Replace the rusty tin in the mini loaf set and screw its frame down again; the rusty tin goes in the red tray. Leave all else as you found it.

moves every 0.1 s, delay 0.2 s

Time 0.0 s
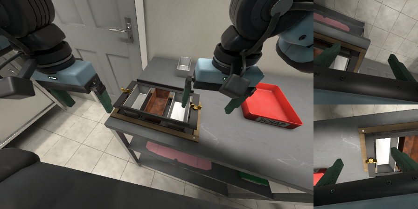C550 R534559297500600500402500519110e604517268 L451559296499600500402499519110e377517283 E511550

hold
B504502499
B516507497
B531513494
B543519492
B549522491
B549521491
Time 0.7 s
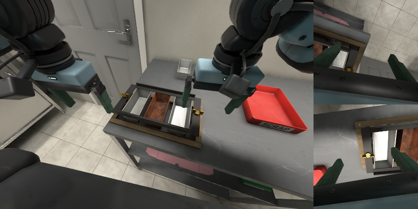C550 R534559297500600501402500519110e604517267 L451559296499600500402499519110e377518281 E511550

B543518492
B531514494
B516507497
hold
hold
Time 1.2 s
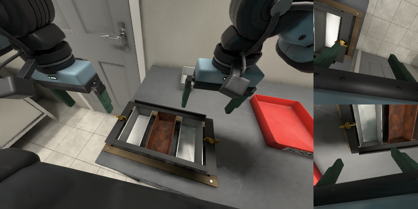C550 R534560296500600500402500519110e604517267 L451559296499600499402499519110e377517281 E511550

hold
hold
hold
hold
hold
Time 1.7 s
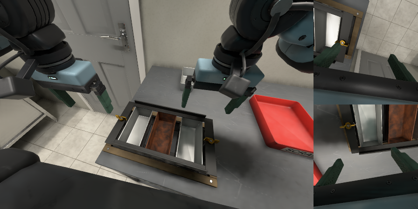C550 R534559296500600500402500519110e604517268 L451559296499600500402499519110e377517283 E511550

E497501
E480504
E455509
E436513
E438513
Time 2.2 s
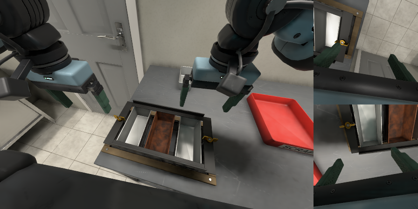C550 R531559298500600500401500515110e603517273 L448559294499600500401499515110e375517278 E508550

E458509
hold
hold
hold
hold
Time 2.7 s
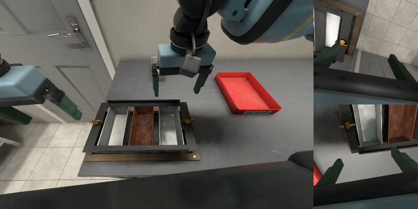C553 R514558305500600501400500491110e589516298 L434558281499600499400499490110e367516247 E494553

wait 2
R502501496500512500460 L504501501500489500460
R505502491500525500460 L509502503500478500460
R508503487500535500460 L514503504500469500460
R509503485500540500460e510490493 L516504505500464500460e510489510
R508503484499543500467e510487491 L516504505500461500500
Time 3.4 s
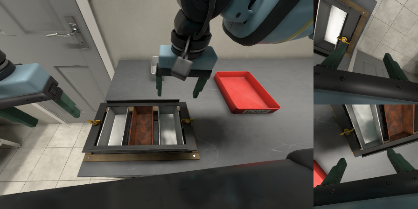C553 R515559301500600501402500522079e591515297 L437559282499600499407499463072e369515250 E494553

R508504484499543500500 L516504504500461499500e510497513
R509504484500543500500 L516504504500461499500e510501515
R509503485500543500500 L516504505500461500500e511497514
R508503485500543500500 L516504505500462500500e511491510
R508503485500541500500 L515504505501464500500
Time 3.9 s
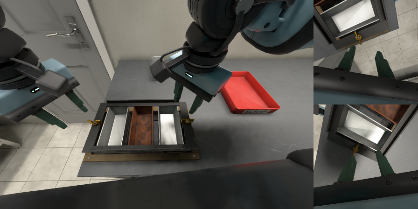C553 R520561293500600500447500585046e597508292 L446561284500600499455499411046e375512257 E494553

R506502488500532500500 L512503503501471500500e509497509
R504502492499522500500 L508502502500480500500e505504509
R502502495499513500500 L504501502500489499500e502505505
R501501498500506500500 L502501501500495499500
R500500499500502500500 L501500500500498500500
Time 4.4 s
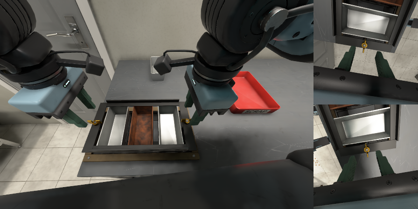C553 R523562287500600500497500600046e599505289 L452562286500600500500500400046e379510261 E494553

R500499500
hold
hold
R500511503500500500484 L498511501500501500484
R500521504 L496522502
R500523503500499500500 L497524502
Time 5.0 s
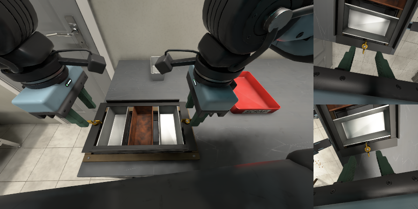C553 R523562287500600500499500600046e600505289 L452562286500600500502500400046e379510261 E494553

R500518501 L499518500
R500511500 L500510499
hold
hold
hold
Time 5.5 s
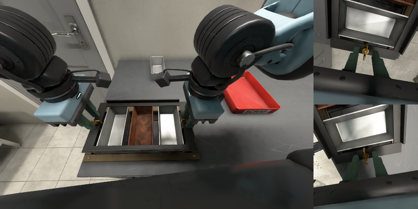C553 R523572288500600500498500600030e599510291 L451572286500600500501500400030e378515262 E494553

R500500500500500500470 L500500500500500500470
hold
hold
hold
hold
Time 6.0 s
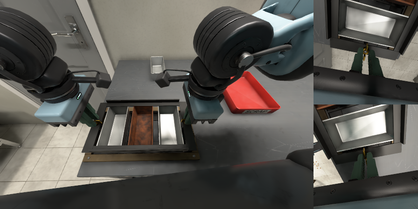C553 R523572288500600500498500600004e599510291 L451572286500600500501500400006e378515262 E494553

hold
R500500500500488500500 L500500500500488500500
R500500500500466500500e501505502 L500500500500465500500e501493498
R500500500500449500500 L500500500500449500500
R500500500500444500500e501511504 L500500500500445500500e501489497
R500500500500444501500 L500500500500444499500
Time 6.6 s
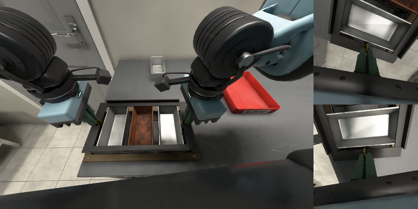C553 R523572288500600500475500597003e599511292 L451572286500600500524500403003e378514262 E494553

R500500500500444501500e501511503 L500500500500443499500e501490496
R500500500500456500500 L500500500500456499500
R500500500500478500500 L500500500500478500500
hold
hold
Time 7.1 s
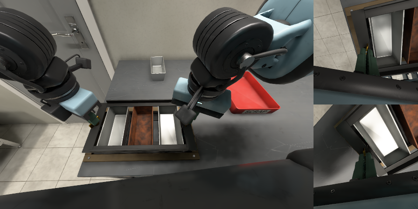C553 R523572288500600500405500531003e599517294 L451572286500600500595500468003e379509260 E494553

R500500500500500500540 L500500500500500500540
R500500500500500500540 L500500500500500500540
R500500500500500500539 L500500500500500500540
L500500500500500500528
hold
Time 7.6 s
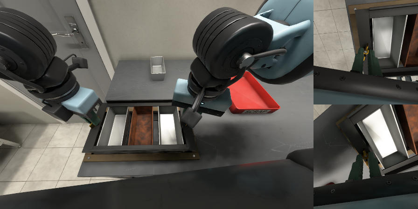C553 R523572288500600500404500530021e599517294 L451572286500600500595500470018e379509261 E494553

hold
R500500500500504500500 L500500500500504500500
R500500500500523500500 L500500500500523500500
R500500500500544500500e501490496 L500500500500544500500e498507502
R500500500500554500500 L500500500500554500500
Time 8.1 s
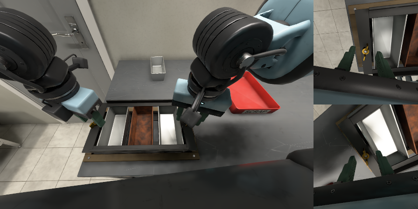C553 R523572288500600500407500536046e599517294 L451572286500600500593500464046e379510261 E494553

R500500500500556500500e500487495 L500500500500556500500e498508502
R500500500499556500500 L500500500500556500500
R500499500500556500500 L500500500501557500500
R500500500500556500500e499487495 L500501500501556500500e499508502
R500500500500556500500 L500500500500556501500
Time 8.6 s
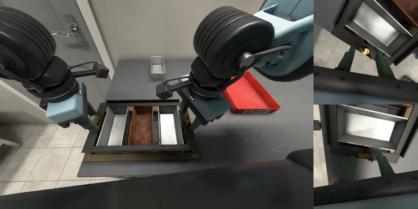C553 R523572288500600500469500595046e599511292 L451572286500600500530500405046e378514262 E494553

R500500500500556500500e498486494 L500500500500556501500
R500500500499557499500 L500500500500557500500
R500500500499556500500e497486494 L500500500500556500500e500507501
R500500500500556500500 L500500500500556500500
R500500500500556499500 L500500500500556500500
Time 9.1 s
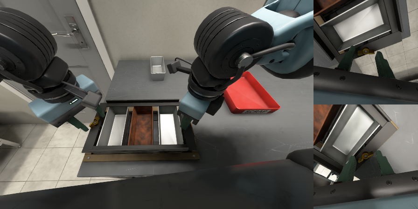C553 R523572288500600500575500567046e598503288 L451572286500600500425500434046e377520264 E494553

R500500500500553499500e496485493 L500501500500553500500e500507502
R500500500500533500500 L500500500500533500500
hold
R500500500500502500500 L501500500500502500500
hold
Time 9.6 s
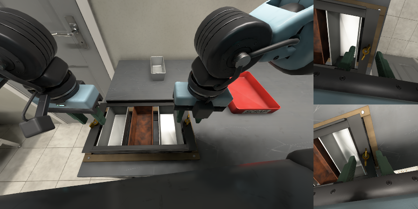C553 R523572288500600500600500493046e597498286 L451572286500600500400500507046e377522264 E494553

hold
R500500500500499500460 L499500500500499500460
R500500500500500500460 L500500500500500500460
R500500500500500500460 L500500500500500500460
R500500500500500500471 L500500500500500500469
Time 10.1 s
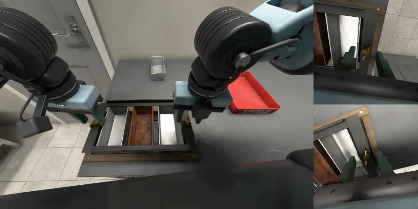C553 R523572288500600500600500492044e597498286 L451572287500600500400500509046e377522265 E494553

hold
hold
R500500500500496500500 L500500500500496500500
R500500500500478500500e505524512 L500500500500478500500
R500500500500460500500e507535517 L500500500500458500500
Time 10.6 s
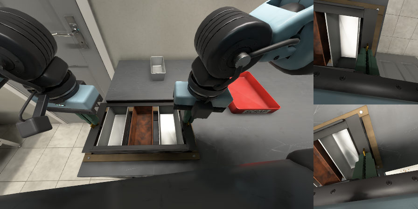C553 R523572288500600500600500492003e597498286 L451572287500600500400500509003e377522265 E494553

R500500500500451501500 L500500500500448500500
R500500500500448501500 L500500500500446500500e501492498
R500500500500449501500 L500500500500446500500
R500500500500449501500 L500500500500446500500e501490497
R500500500500448501500 L500500500500447499500
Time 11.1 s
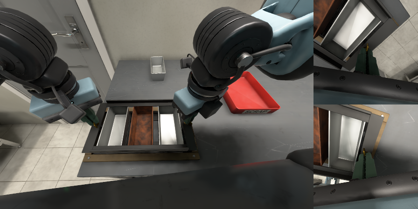C553 R523572288500600500582500557003e599509291 L451572286500600500419500441003e378520264 E494553

R500500500500448501500e501507502 L500500500500447499500
R500500500500448501500 L500500500500446499500e501490496
R500500500501449501500 L500500500500446499500
R500500500500448501500 L500500500500445499500
R500500500500449501500 L500500500500446499500e501491496
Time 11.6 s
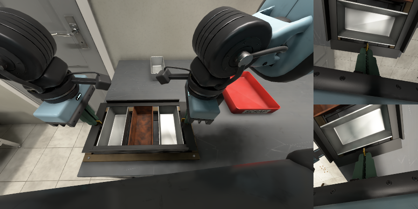C553 R523572288501600500501500600003e599514293 L451572286500600500505500400003e378515262 E494553

R500500500500448501500 L500500501500446499500
R500500500500449501500e502506501 L500500501500447499500
R500500500499449500500e501500500 L500500501500446499500
R500500500499449500500 L500500501500446500500e500499500
R500500500500448500500 L500500501500446500500
